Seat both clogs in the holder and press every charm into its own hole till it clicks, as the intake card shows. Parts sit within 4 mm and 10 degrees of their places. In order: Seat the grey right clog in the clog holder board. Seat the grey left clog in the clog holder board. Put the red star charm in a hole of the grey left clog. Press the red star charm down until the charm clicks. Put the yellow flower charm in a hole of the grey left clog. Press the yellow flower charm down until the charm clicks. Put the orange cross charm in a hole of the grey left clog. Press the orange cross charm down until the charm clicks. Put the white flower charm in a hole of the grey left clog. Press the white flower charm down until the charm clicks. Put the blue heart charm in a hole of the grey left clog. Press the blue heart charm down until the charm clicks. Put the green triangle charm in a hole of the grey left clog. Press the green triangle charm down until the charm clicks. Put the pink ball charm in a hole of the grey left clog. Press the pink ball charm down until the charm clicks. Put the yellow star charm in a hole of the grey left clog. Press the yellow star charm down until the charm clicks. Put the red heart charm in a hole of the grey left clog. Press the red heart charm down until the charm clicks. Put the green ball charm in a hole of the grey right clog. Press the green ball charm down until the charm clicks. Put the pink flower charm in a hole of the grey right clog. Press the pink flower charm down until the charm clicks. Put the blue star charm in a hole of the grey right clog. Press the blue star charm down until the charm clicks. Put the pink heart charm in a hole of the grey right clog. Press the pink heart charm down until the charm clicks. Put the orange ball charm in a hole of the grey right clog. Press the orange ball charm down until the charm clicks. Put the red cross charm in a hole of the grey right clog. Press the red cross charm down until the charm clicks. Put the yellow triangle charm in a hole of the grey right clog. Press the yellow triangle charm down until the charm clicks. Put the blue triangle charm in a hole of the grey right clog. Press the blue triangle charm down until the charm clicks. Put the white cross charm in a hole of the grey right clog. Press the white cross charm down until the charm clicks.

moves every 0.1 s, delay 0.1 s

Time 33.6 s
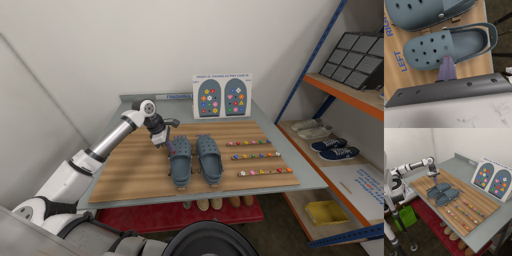C542 R479617341536593493504491400000e418587267

R538476511500500504500
R544479513501500505529
R547483514501500505500
R549487515501499505500
R550494515501499505500
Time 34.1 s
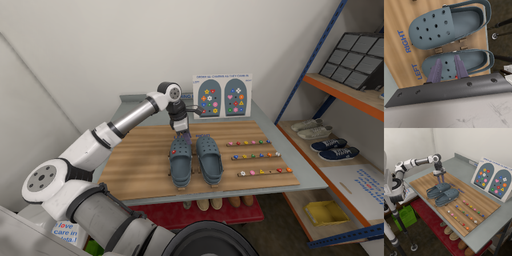C542 R500606347528596494505492400030e424575284

R550500515502500505500
R550505515502500505500
R550510515501500504500
R548515514501499505500
R547518514501499505500
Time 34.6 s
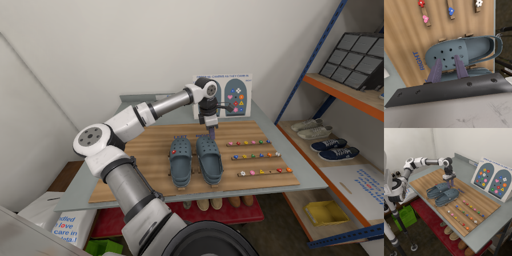C542 R526608355519598496506494400030e440567305

R547520514502500505500
R547520514502500505500
R547520513501500505500
R546520514501500505500
R546521514502500505500
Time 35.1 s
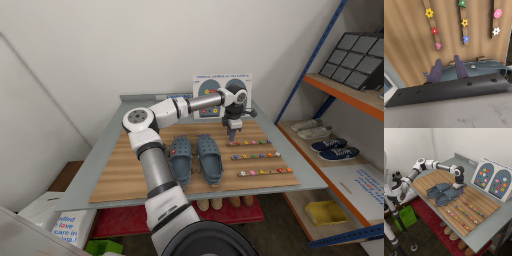C542 R551619362510599497507496400030e462566322

R546520514502499504500
R544518513502500504500
R539516511501500504500
R529513508501500503500
R518509506
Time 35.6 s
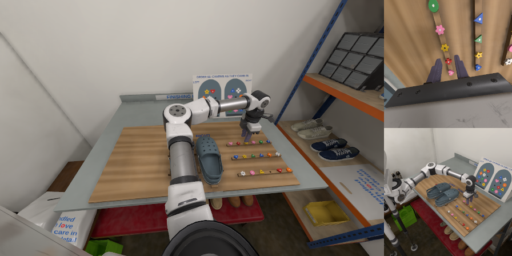C542 R573628369501600499508499400030e488568332

R509504503501500501500
hold
hold
hold
hold
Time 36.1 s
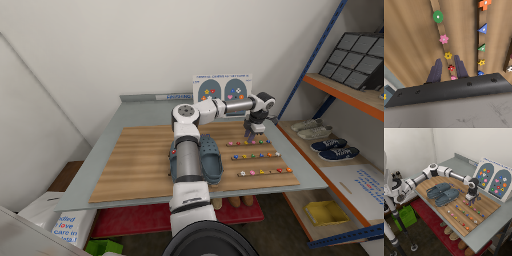C542 R576630370500600500508500400030e494569333

R501510500
R502519499
R501520499
R500512500
R500505500
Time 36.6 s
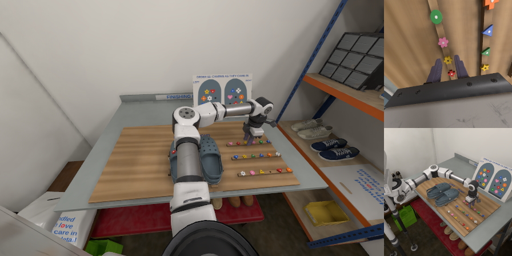C542 R577636370500600500508500400030e495572333

hold
hold
R500500500500500500469
hold
hold
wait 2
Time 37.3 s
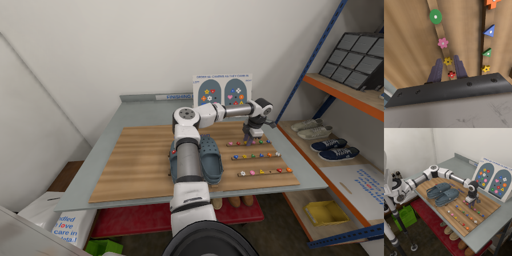C542 R577637370500600500508500400022e495572333

hold
R500497500
R500491500
R492485498500500501500
R478481493499500503500
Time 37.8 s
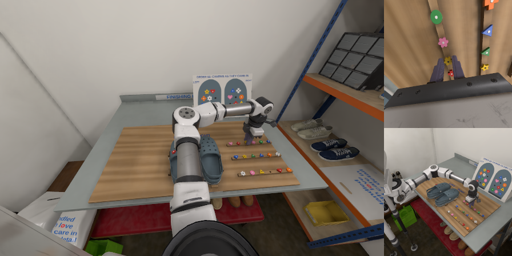C542 R577634370500600500508500400020e495572333

R466478488498499504500
R459476486498499505500
R455475485497499506500
R453475485497500507500
R452478484497500507500
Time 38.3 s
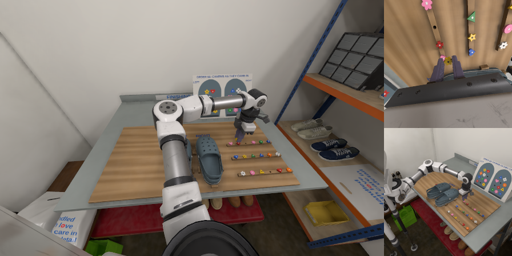C542 R557623363492600497509498400020e482563329

R452480484497499507500
R451483484497499507500
R450485483497500507500
R449488483497500506500
R449491483497499506500
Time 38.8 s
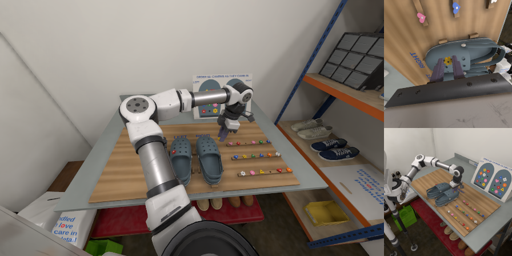C542 R532613355480598493509495401020e465555320

R448495483497499507500
R448497483498500507500
R450499484498500506500
R454501485497499506500
R463502488498499505500
